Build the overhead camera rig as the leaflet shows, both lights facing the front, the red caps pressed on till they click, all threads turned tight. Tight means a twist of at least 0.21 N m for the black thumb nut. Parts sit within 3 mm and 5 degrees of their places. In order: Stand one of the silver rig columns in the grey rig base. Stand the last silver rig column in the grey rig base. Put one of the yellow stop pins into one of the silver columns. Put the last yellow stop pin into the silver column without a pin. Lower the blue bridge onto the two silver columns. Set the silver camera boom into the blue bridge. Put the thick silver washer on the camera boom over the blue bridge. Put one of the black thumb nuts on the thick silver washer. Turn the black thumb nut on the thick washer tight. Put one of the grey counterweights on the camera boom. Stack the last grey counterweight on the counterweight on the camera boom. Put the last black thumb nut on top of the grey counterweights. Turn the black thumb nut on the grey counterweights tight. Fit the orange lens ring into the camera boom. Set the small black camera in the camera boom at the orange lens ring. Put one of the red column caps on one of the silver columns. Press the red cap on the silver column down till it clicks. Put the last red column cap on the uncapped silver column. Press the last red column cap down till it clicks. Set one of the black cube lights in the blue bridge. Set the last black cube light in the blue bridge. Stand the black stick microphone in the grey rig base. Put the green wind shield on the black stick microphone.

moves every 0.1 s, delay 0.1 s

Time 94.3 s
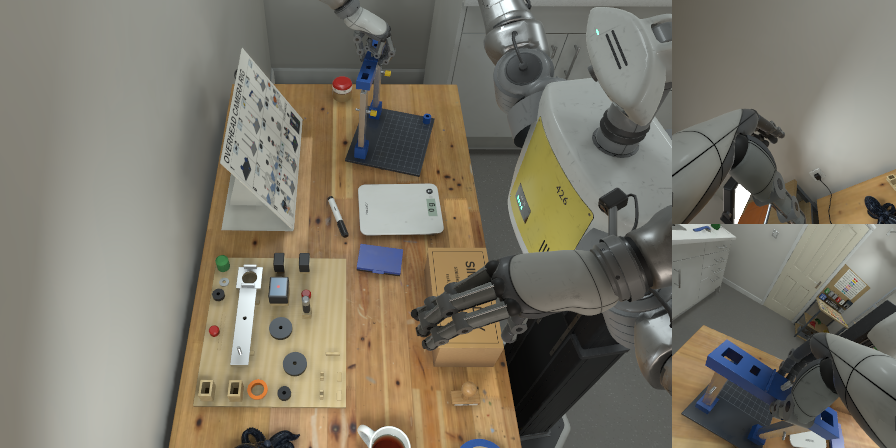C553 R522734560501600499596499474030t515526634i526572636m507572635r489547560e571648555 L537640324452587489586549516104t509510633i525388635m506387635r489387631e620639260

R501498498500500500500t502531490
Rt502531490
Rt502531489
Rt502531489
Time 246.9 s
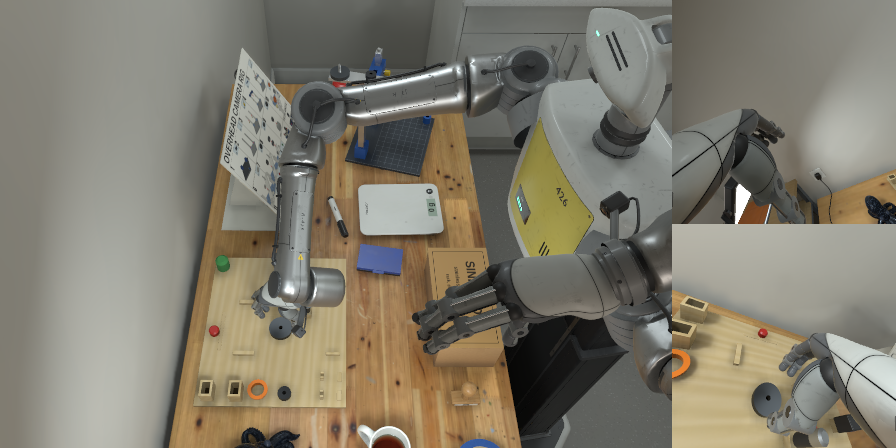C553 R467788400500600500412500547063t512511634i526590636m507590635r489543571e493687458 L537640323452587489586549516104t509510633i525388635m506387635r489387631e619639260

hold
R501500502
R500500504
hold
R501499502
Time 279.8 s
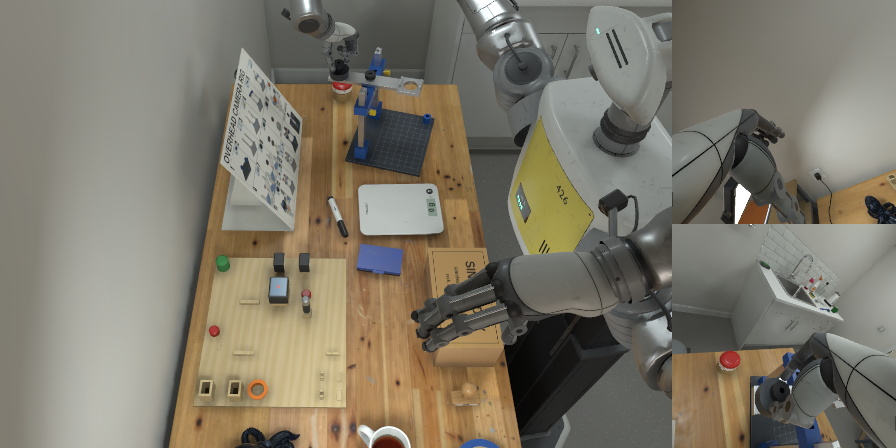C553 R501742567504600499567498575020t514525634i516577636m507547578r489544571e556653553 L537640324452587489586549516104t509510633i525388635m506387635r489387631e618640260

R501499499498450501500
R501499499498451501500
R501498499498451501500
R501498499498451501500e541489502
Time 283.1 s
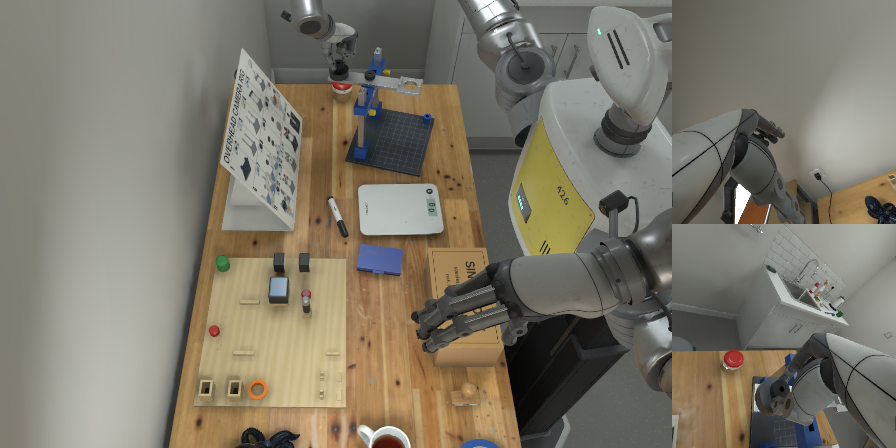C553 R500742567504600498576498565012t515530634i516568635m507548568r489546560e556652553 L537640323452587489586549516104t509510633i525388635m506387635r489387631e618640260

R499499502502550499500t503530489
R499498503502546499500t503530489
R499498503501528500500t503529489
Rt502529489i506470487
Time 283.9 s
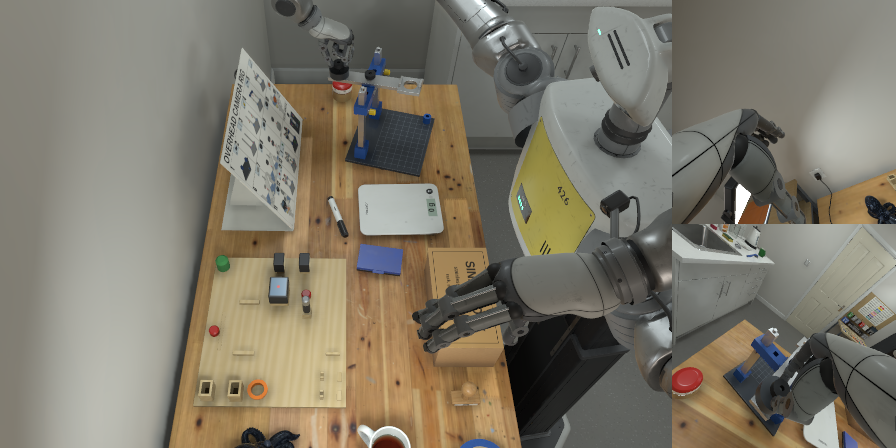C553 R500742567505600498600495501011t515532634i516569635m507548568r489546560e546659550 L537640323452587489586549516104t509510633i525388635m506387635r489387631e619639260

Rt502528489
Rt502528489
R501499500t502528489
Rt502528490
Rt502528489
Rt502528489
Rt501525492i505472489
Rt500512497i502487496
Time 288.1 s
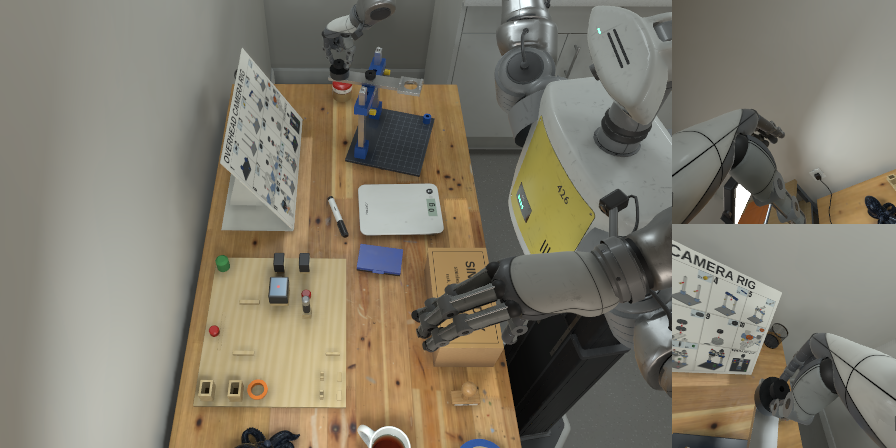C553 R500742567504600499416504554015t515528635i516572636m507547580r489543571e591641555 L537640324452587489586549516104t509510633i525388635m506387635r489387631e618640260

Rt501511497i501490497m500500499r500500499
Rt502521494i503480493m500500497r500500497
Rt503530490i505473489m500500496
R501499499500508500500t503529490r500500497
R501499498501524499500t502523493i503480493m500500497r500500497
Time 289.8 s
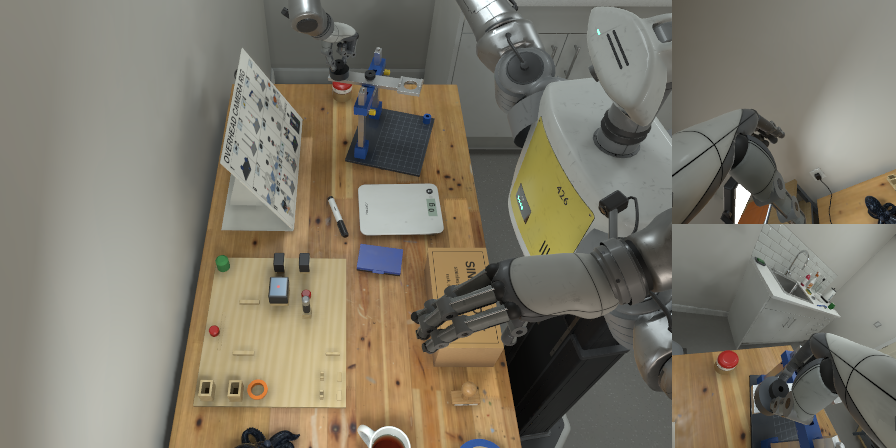C553 R501742567504600499581498558013t515529635i519568635m507548568r489546560e554654552 L537640323452587489586549516104t509510633i525388635m506387635r489387631e618640260

R501499502502545499500
R501499502501528499500
hold
hold
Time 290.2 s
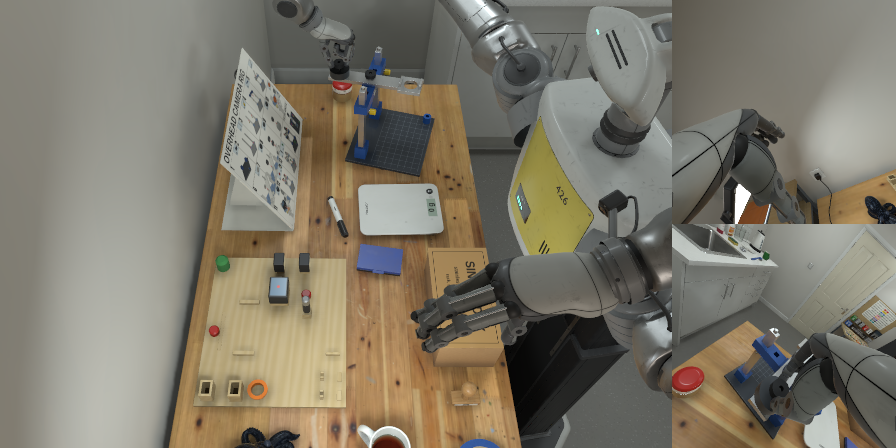C553 R500742567505600499600495502012t515530634i519569636m507548568r489546560e547659550 L537640324452587489586549516104t509510633i525388635m506387635r489387631e618639260

R502499500
hold
hold
hold
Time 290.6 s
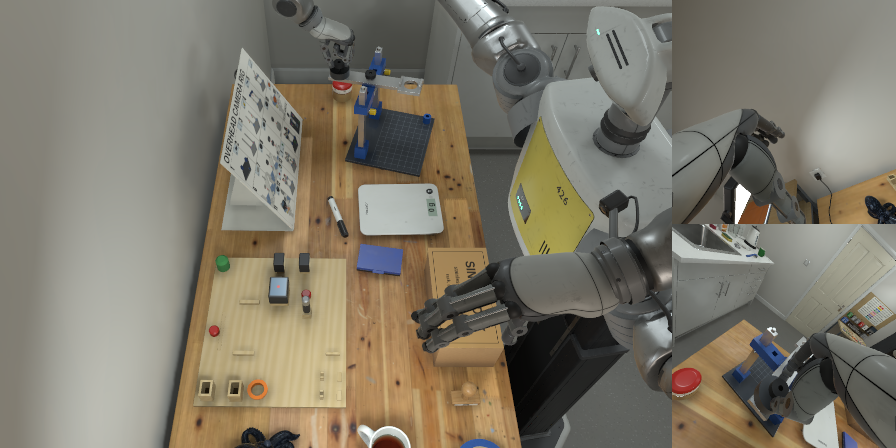C553 R500742566505600498600495501012t515530634i519569636m507548568r489546560e547659550 L537640324452587489586549516104t509510633i525388635m506387635r489387631e618639260

hold
R501499500
hold
hold
hold
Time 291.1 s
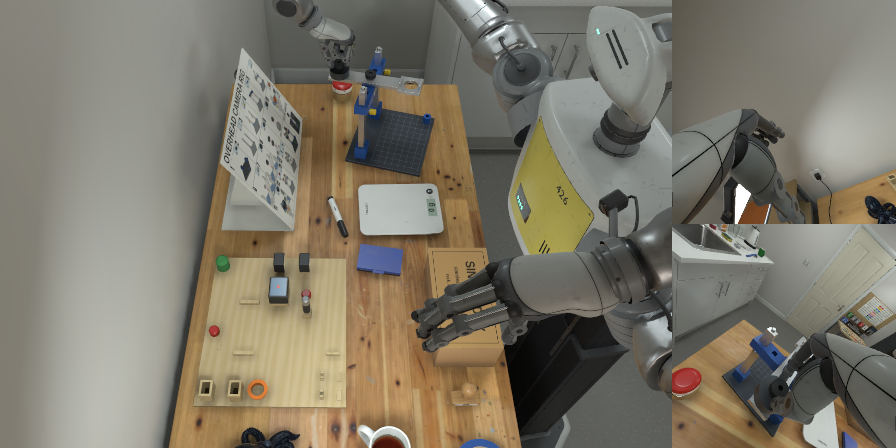C553 R500742566505600498600495501012t515530634i519569636m507548568r489546560e547659550 L537640324452587489586549516104t509510633i525388635m506387635r489387631e618639260

Rt505522494i502480493
Rt501505499i500495499
Rt500499500i500501500
R502499500
Rt500500499
Rt500500499i500501500
Rt499498500i500503500
Rt499496500i499506500m500499505r500498504
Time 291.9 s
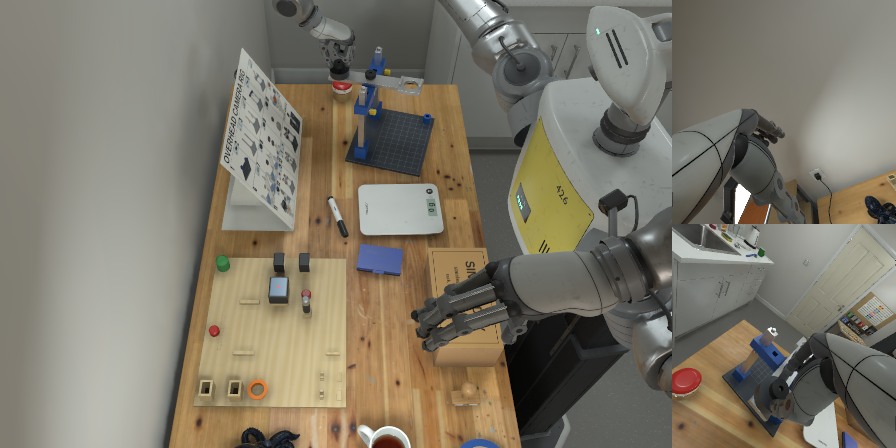C553 R500742567505600499600495501016t515527634i519571636m507548568r489546560e547659550 L537640324452587489586549516104t509510633i525388635m506387635r489387631e618639260

Rm500498507r500497507
Rt500499500i498502500m500498508r500498509
R501499499500494500500t500501500m500500507
R501499501499476501500m500501505r500500504
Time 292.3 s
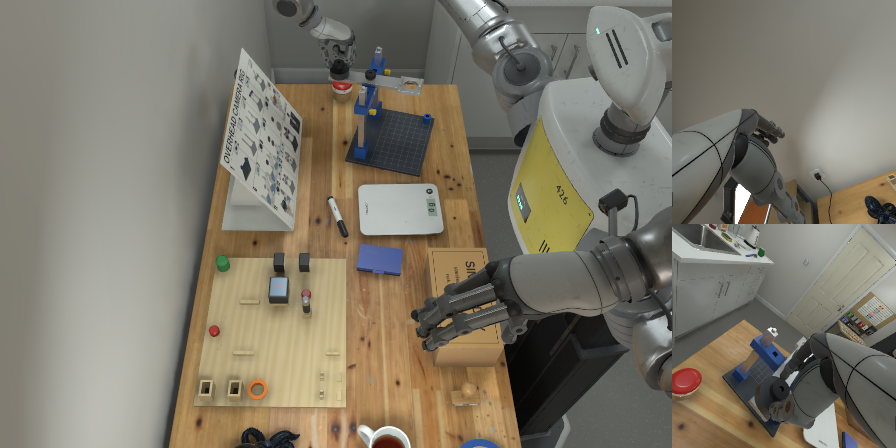C553 R501742567505600498600495501021t514524634i517577636m507546575r489543567e547659550 L537640324452587489586549516104t509510633i525388635m506387635r489387631e618639260

R502498502499459501500m500500502r500500502
R502498500499452501500m500500502
R502498499498450501500m500500501r500500501
R501498499498450501500
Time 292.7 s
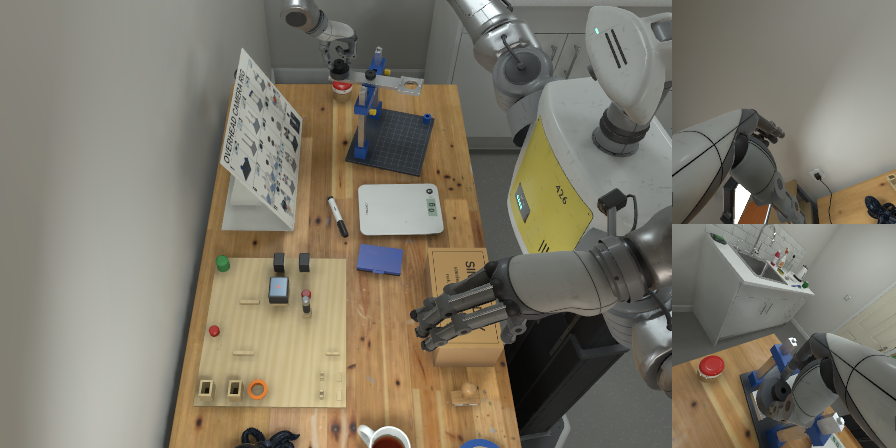C553 R501742568504600499587497549020t514525634i517576636m507546579r489543571e552655552 L537640324452587488586549516104t509510633i525388635m506387635r489387631e618639260

R501498499498451501500
R501498499498451501500
R501499499498450501500
R501499499498451501500
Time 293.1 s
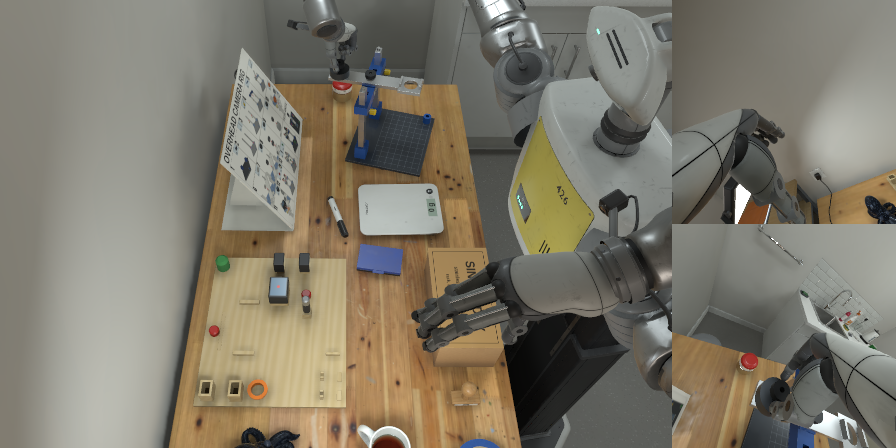C553 R500742568505600499532500595020t514525634i517576636m507546580r489543571e565649554 L537640324452587489586549516104t509510633i525388635m506387635r489387631e618639260

R501498499498451502500
R502498499498451502500e539487500
R502498498497451502500
R502499498497453502500
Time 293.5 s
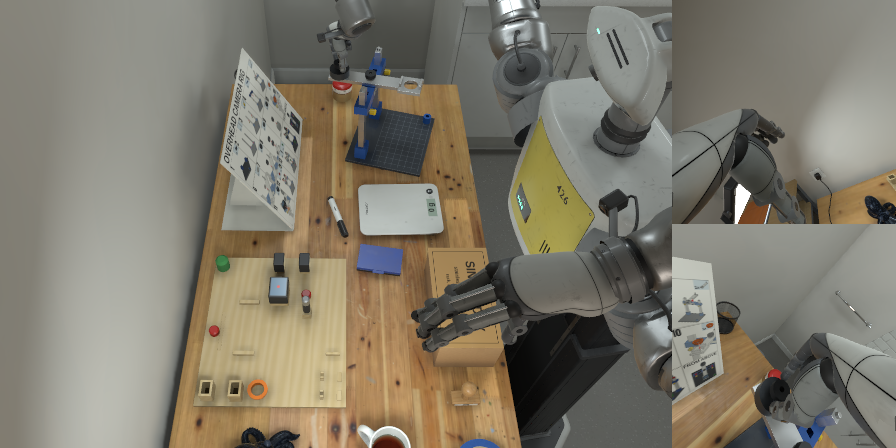C553 R500742567505600500461502592020t514525634i517576636m507547580r489543571e581643555 L537640324452587489586549516104t509510633i525388635m506387635r489387631e618639260

R502499499497458502500e524495498
R501498501498474502500
R500498502499490502500
hold
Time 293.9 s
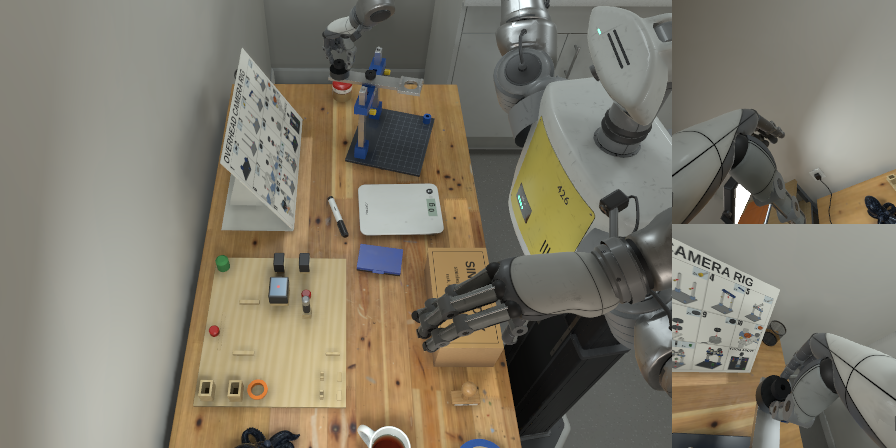C553 R500742567505600499417504555020t514525634i517576636m507547580r489543571e590641555 L537640324452587489586549516104t509510633i525388635m506387635r489387631e619639260

R501499499
Rt500501500i499496499
Rt501505500i500493499
hold
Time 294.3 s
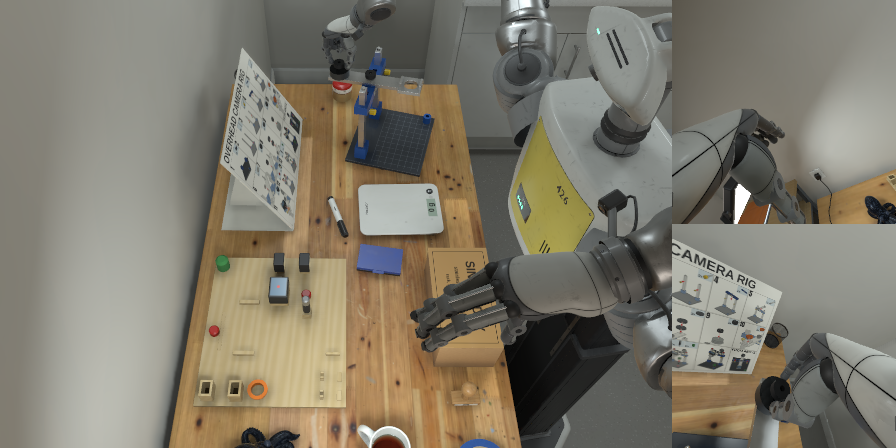C553 R500742567504600499416504554020t514525634i516576636m507547580r489543571e591641555 L537640324452587489586549516104t509510633i525388635m506387635r489387631e619639260

Rt501504500i500498500
Rt500501500i500501500
Rt500509498i501490498m500500499r500500499
Rt502521494i503478493m500500497r500500497
Rt503530489i505469488m500500496
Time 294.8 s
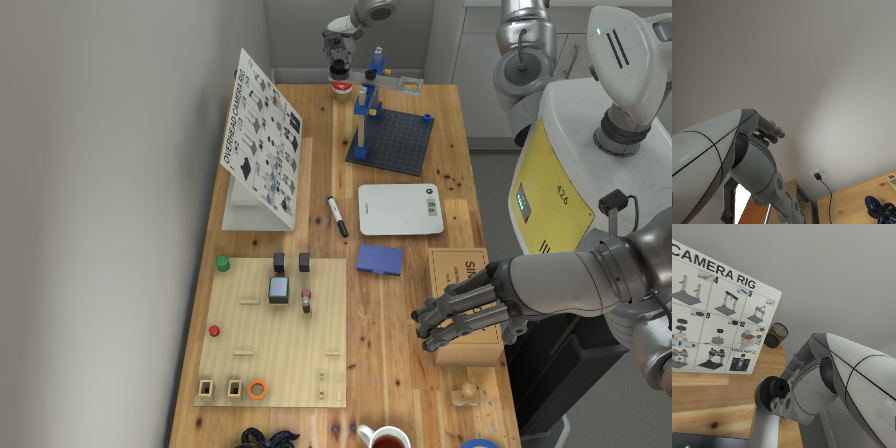C553 R500742567504600499416504554013t515530634i516571635m507547579r489543571e591641555 L537640324452587489586549516104t509510633i525388635m506387635r489387631e619639260

R502499499500502500500t503529489r500500497
R502499498501516499500t503528490i505473489m500500497r500500497
R501499498501532499500t501519495i502480494m500500497r500500497
R500499499502543500500t501513496i501484495m500500497r500500497
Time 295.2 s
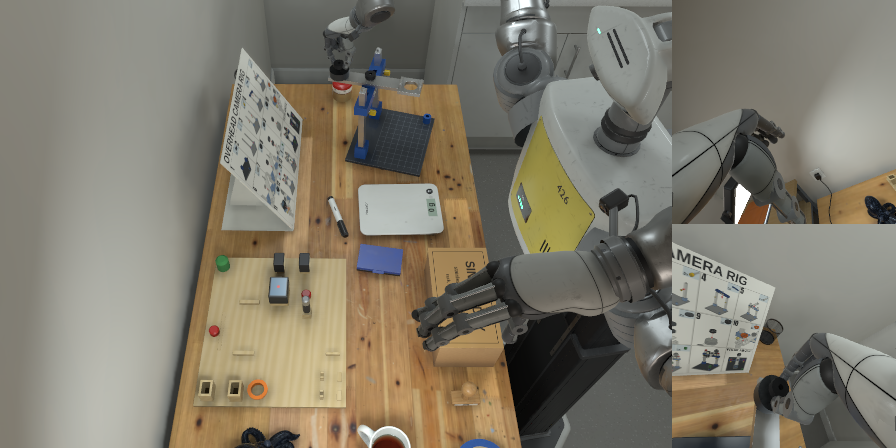C553 R501742567504600498425504567010t515532634i519570635m507547575r489543567e590641555 L537640324452587488586549516104t509510633i525388635m506387635r489387631e619639260

R500499499503548499500t501517495i501482494m500500497r500501497
R500499500503550498500t502521493i503479493m500500497r500501497
R500499500503550498500t503525492i504477492m500500497r500501497
R500499500503550499500t503528490i504474490m500500497
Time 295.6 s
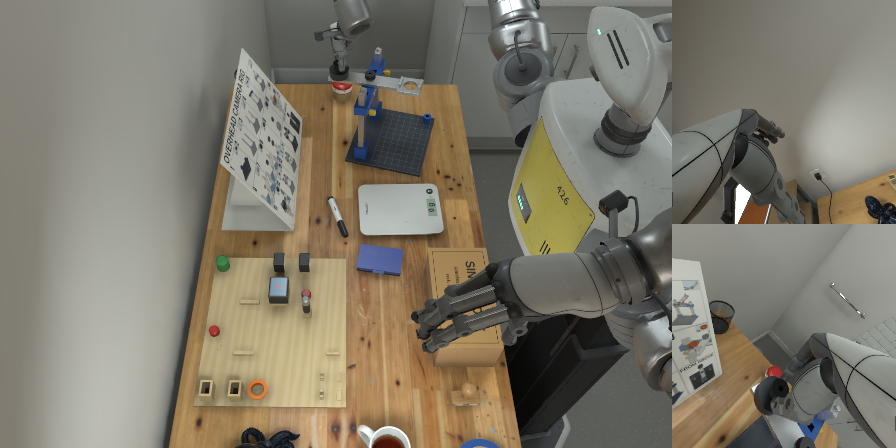C553 R500742567504600498485503599012t515530634i516569635m507547571r489544563e578644555 L537640323452587489586549516104t509510633i525388635m506387635r489387631e619639260

R500499500503550499500t504532488i505473488m500501498r500501498
R499499500503550498500t504532488i505473489e459516494
R499499500503550498500t503532488m500502499r500502499
R499498501503550499500t503531488
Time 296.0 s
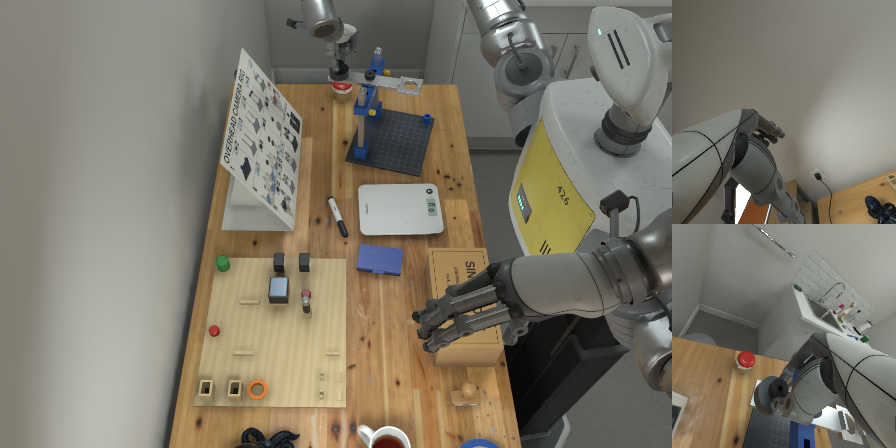C553 R501742567504600499555499583012t515530634i521568635m507548569r489545561e562651554 L537640323452587489586549516104t509510633i525388635m506387635r489387631e618639260

R498499503502550499500t504531488i498472488
R498499503502550499500t504531488e474514492
R499499503502550499500t505531489
R500499502502537500500
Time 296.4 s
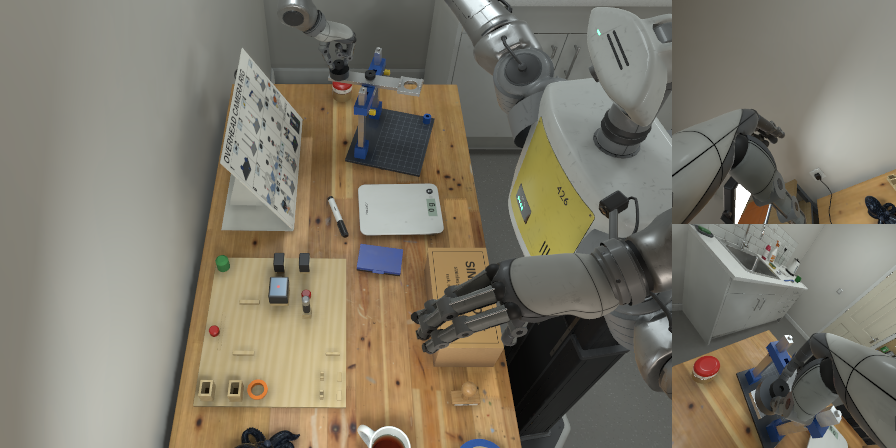C553 R500742567505600499597496525012t515531634i517569635m507549568r489547560e550657551 L537640323452587489586549516104t509510633i525388635m506387635r489387631e619639260

R501499501501518500500
hold
Rt505530489
Rt504528490i505472489
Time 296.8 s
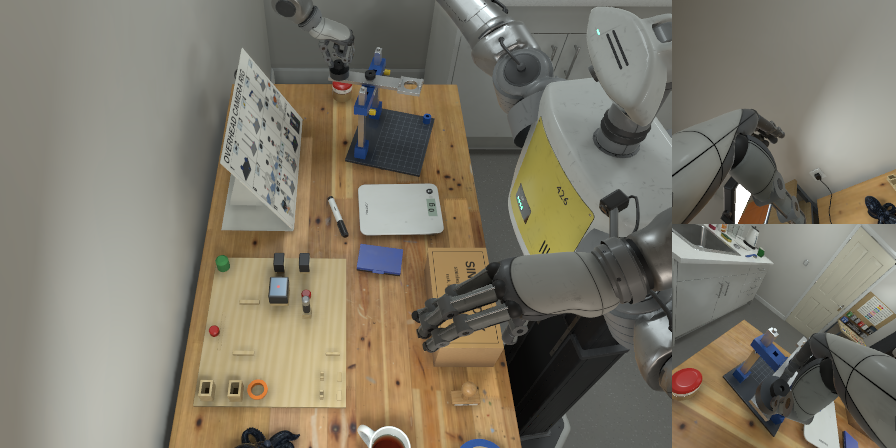C553 R500742567505600499600495501012t515531634i516569635m507549568r489547560e547660550 L537640324452587489586549516104t509510633i525388635m506387635r489387631e619639260

Rt502514496i502486496
Rt500499500i499500500
Ri499500500
R501499501t500499500i500500499
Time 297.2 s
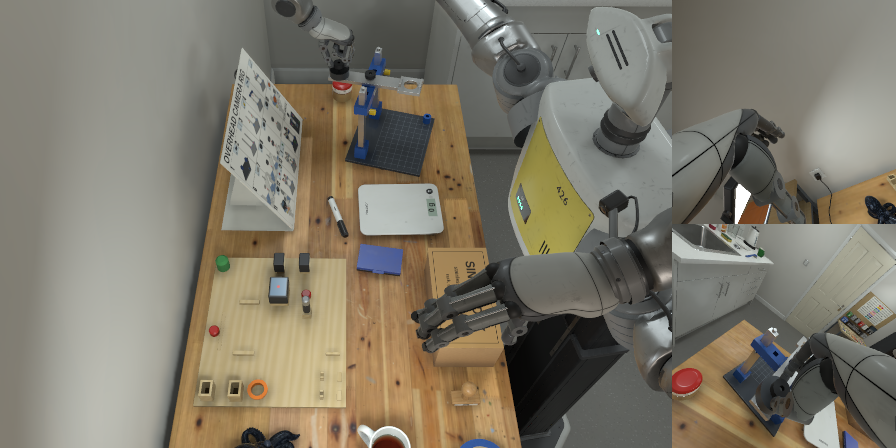C553 R500742567505600499600495501014t515530634i516571636m507549568r489547560e547660550 L537640324452587489586549516104t509510633i525388635m506387635r489387631e619639260

Ri500500499
Rt500499500i500501500
Rt499495500i500504500m500500501r500499501
Ri500505500m500499506r500498505
Rt500497500i500503500r500497507
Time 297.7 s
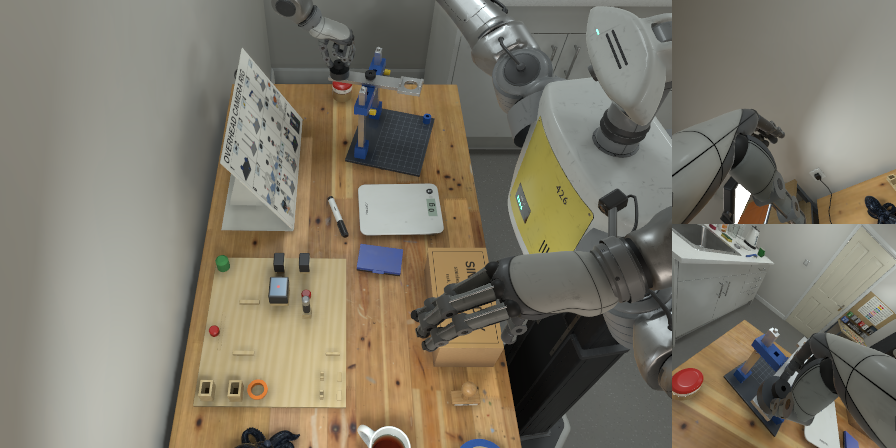C553 R500742567505600499600495501017t515528634i516574636m507549568r489547560e547660550 L537640324452587489586549516104t509510633i525388635m506387635r489387631e619639260

Rm500500506r500497507
R502499499500487501500i500499500m499500506r500499506
R502499499499468501500m499499506r500500504
R501498499498455501500
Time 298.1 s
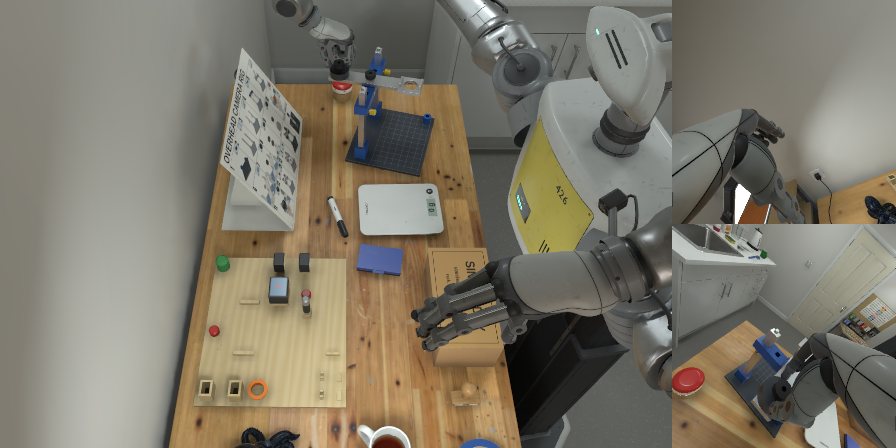C553 R500742567504600499600496508021t514525634i516577635m507548576r489543569e547659550 L537640324452587489586549516104t509510633i525388635m506387635r489387631e619639260

R501497498498451500500m500500502
R502497498498451500500r500500501
R502498499498450501500
R501499499498450501500
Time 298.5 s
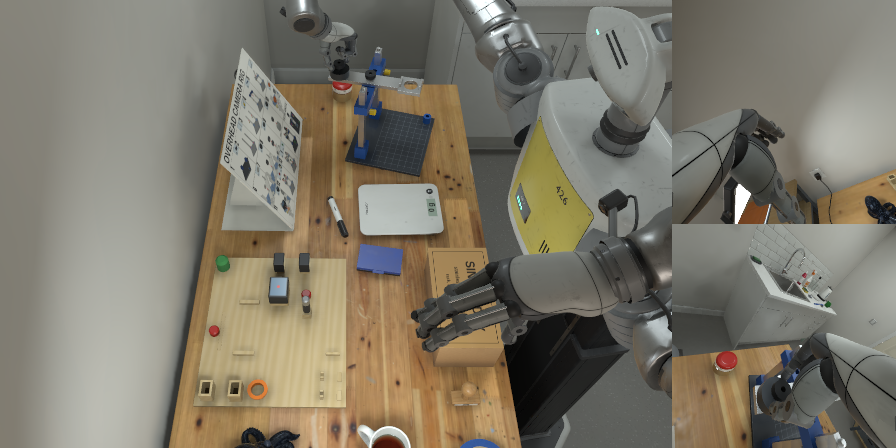C553 R500742567505600499572498569021t514525634i516577635m507547580r489544571e555653553 L537640324452587489586549516104t509510633i525388635m506387635r489387631e619639260

R502499499498451501500
R502499499498451501500
R502498499498451502500
R502498499498451502500
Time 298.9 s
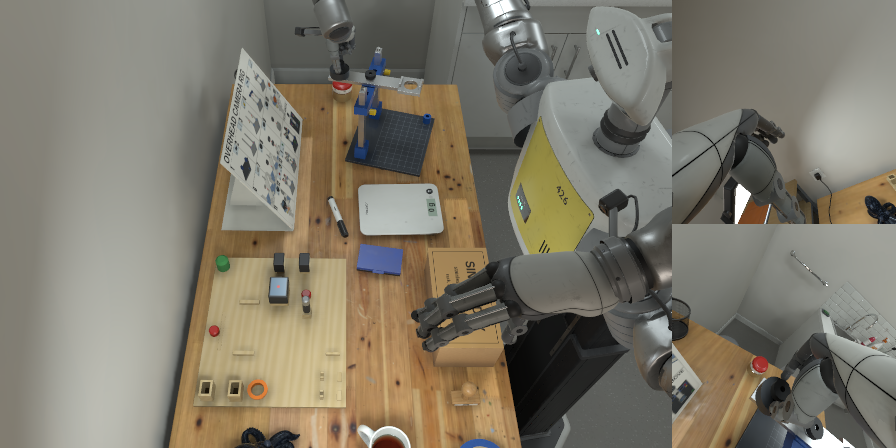C553 R500742567505600499507501600021t514525634i516577635m507547580r489543571e570647555 L537640324452587489586549516104t509510633i525388635m506387635r489387631e619639260

R502498500497451502500e539488500
R502498500497452502500
R502499500497455502500
R502499501498464502500
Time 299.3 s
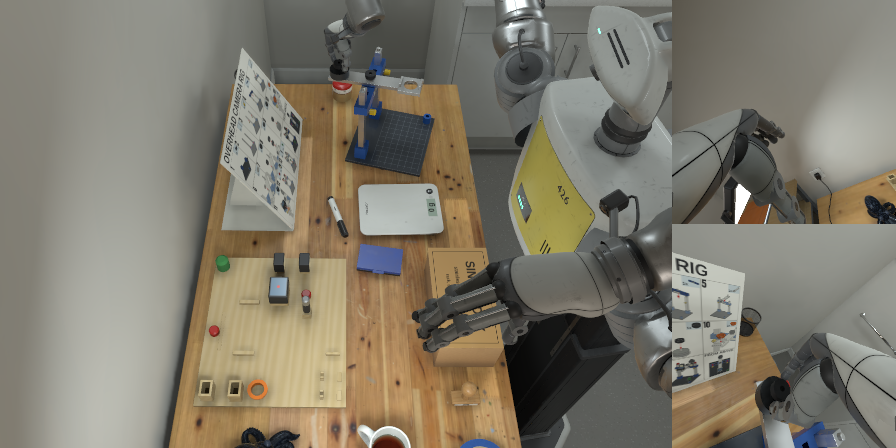C553 R500742567505600499439504579021t514525634i516577635m507547580r489543571e585642555 L537640324452587489586549516104t509510633i525388635m506387635r489387631e618640259

R501498502499480502500
hold
R501499500
hold
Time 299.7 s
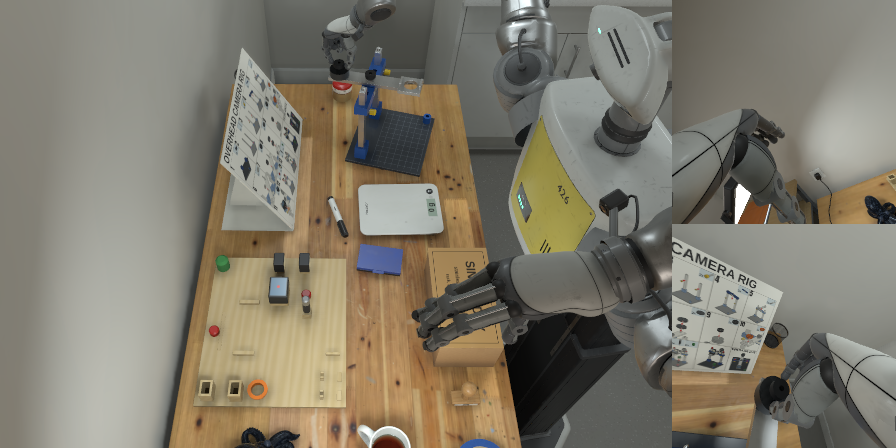C553 R500742567504600500416504553021t514525634i516577635m507547580r489543571e590640554 L537640324452587489586549516104t509510633i525388635m506387635r489387631e618640259

Rt501503500i500497500
Rt501505500i500495500
Ri500495500
Rt501504500i500495500
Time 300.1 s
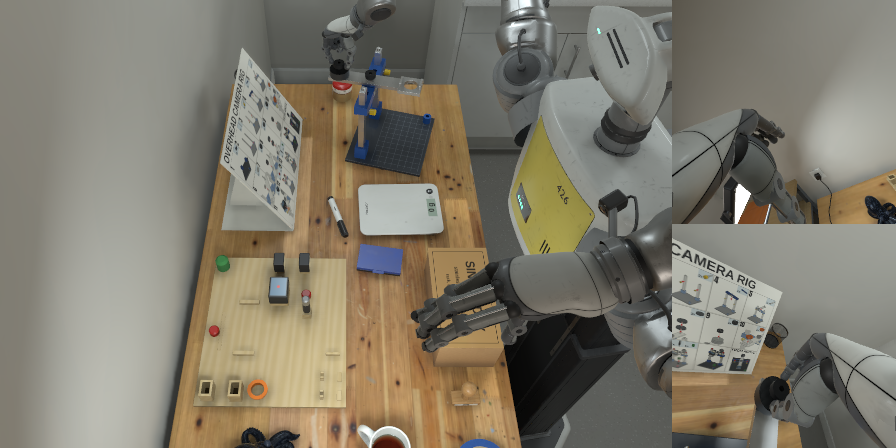C553 R500742567504600499416504554017t515527634i516574635m507547580r489543571e590640554 L537640324452587489586549516104t509510633i525388635m506387635r489387631e618640259

Rt501504500i500495500
Rt500499500i500495500
Rt501508498i501491497r500500499
Rt502520494i503480493m500500497r500500497
Rt503531489i505471488
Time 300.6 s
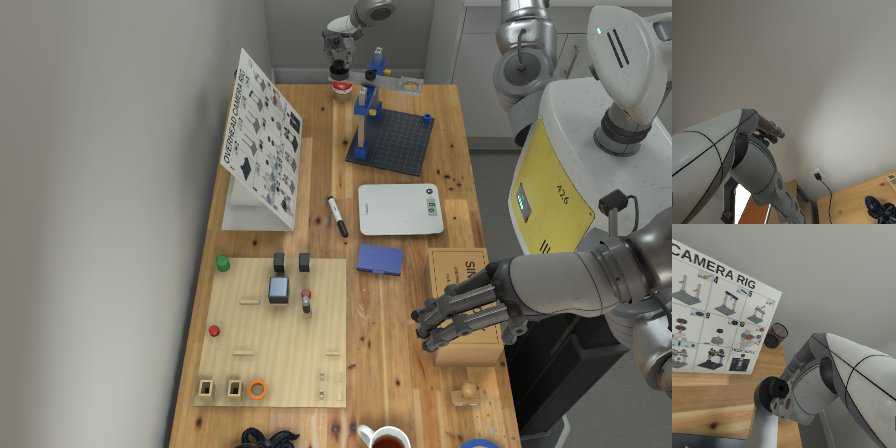C553 R500742567504600499416504554013t515530634i517569635m507547580r489544571e590640554 L537640324452587489586549516104t509510633i525388635m506387635r489387631e618640259

Rt503531488m500500497r500500497
R502499499500507500500t503531488i505472488m500500497r500500497
R502499498500523499500t503531488m500500497r500500497
R501499499501537499500t503530489i505471488m500500497r500500497
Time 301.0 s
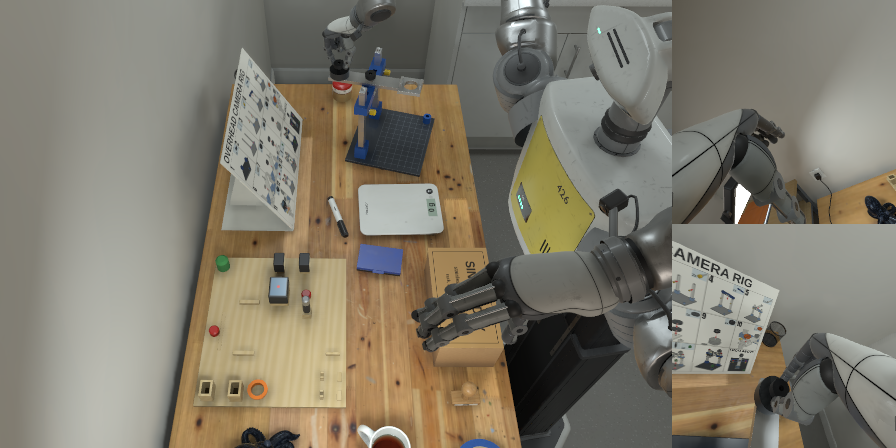C553 R500742567504600498421504561011t515532634i516569635m507548576r489544567e590640554 L537640324452587489586549516104t509510633i525388635m506387635r489387631e618640259

R500499499503545499500t503530489m500500497r500501497
R500499499503549499500t503530489m500500497r500501497
R499499499503550499500t503530489m500500497r500501497
R499499499503550499500t504531489m500500497r500501497
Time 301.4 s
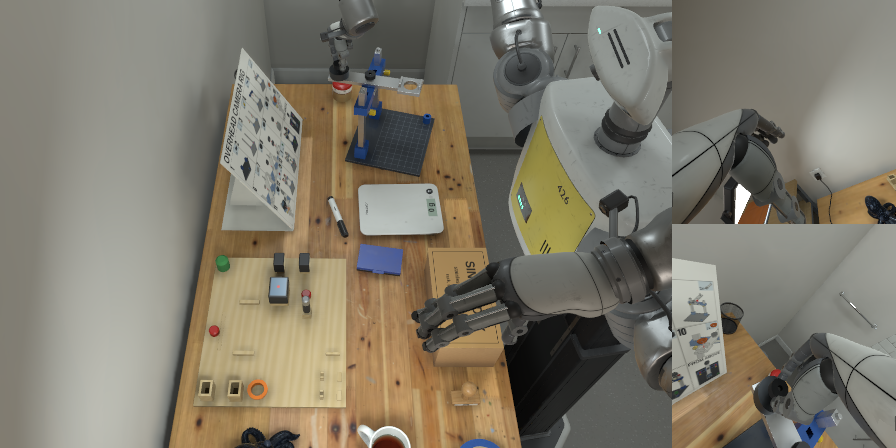C553 R501742567503600498475503597011t515531634i521568635m507548572r489545563e580643555 L537640324452587489586549516104t509510633i525388635m506387635r489387631e618640259

R499499499503550498500t504531488m500500497
R499499500503550498500t504532488m500501497r500501499
R498499500502550499500t504532488i500473488r500501499e461515493
R498499501502550499500t505531488
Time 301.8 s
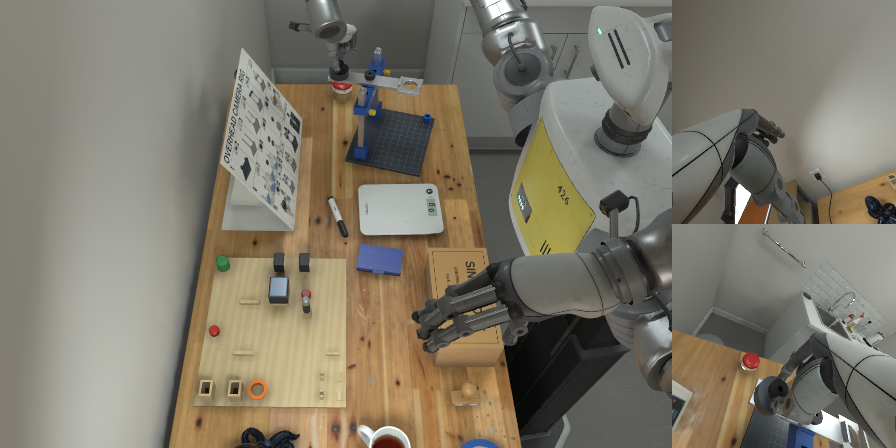C553 R501742567504600499546499589011t515531634i521568635m507548568r489546561e564650554 L537640323452587489586549516104t509510633i525388635m506387635r489387631e618640259

R498498501502550499500t505532488
R497498503502550499500t503530488
R497499504503550499500t503530489i490476489
R497499505503547500500t503530489
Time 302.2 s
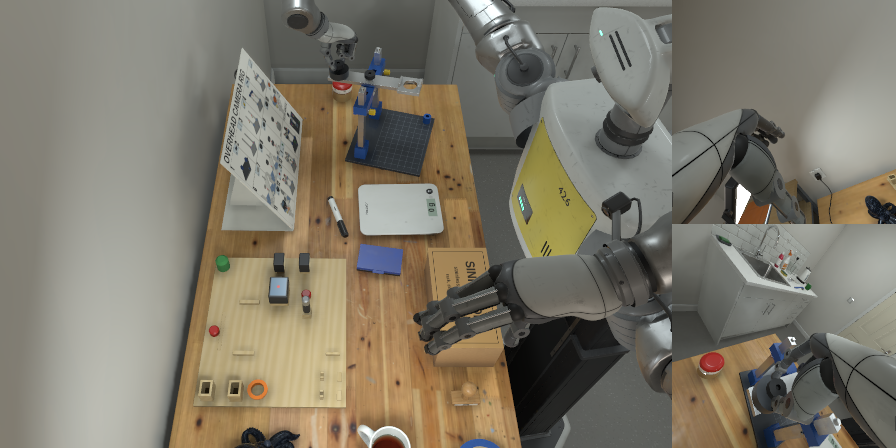C553 R501742566505600499593496535009t515532634i531566635m507549568r489546560e551656551 L537640323452587489586549516104t509510633i525388635m506387635r489387631e619639260

R498498505501529500500t503529489i493474488
R500499503500511500500t502528489i501469486
R501498501500502501500t501528489i506468486
Rt500528489
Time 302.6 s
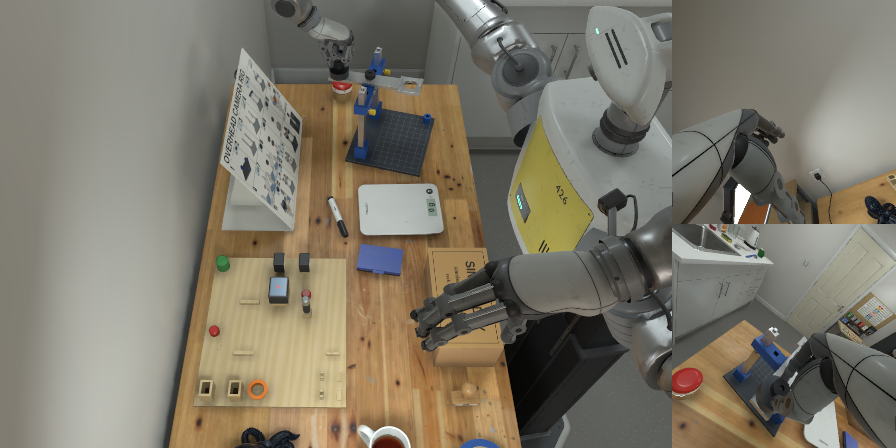C553 R500742567505600499600495501011t516532634i518570635m507549568r489546560e547660550 L537640324452587489586549516104t509510633i525388635m506387635r489387631e618639260

Rt499528490
Rt498528489
Rt499516495i503481494
Rt500502500i501498500
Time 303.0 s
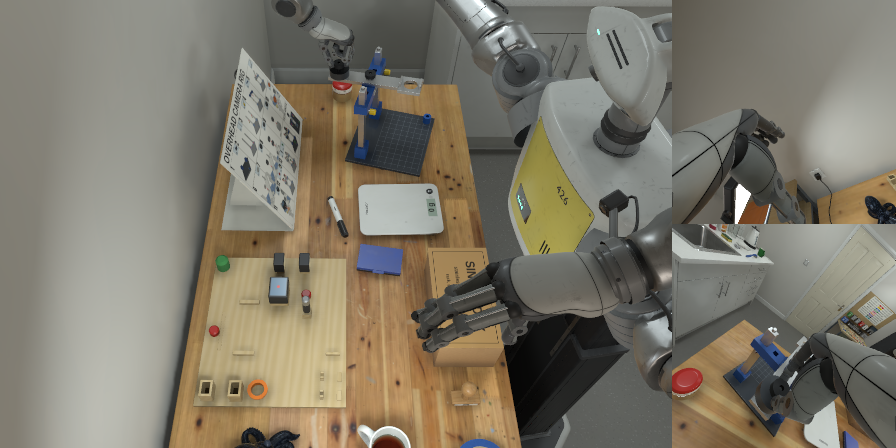C553 R500742567505600499600495501011t516532634i517569635m507549568r489546560e547660550 L537640324452587489586549516104t509510633i525388635m506387635r489387631e619639260

Rt500499500i500501500
hold
Rt500500499i500500499
Rt500499500
Rt499496500i501503500
